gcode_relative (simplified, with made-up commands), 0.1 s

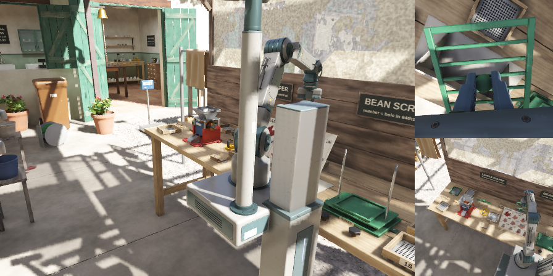R 235 -543 322, 1 0 -100, -81 -59 0, 19. Base. Camera -671 696 652, 78 -54 -31, -56 -83 0

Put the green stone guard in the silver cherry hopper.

G91 G1 X22.0 Y14.1 Z0.3 A0.1 B-0.1 C3.9 S0.0
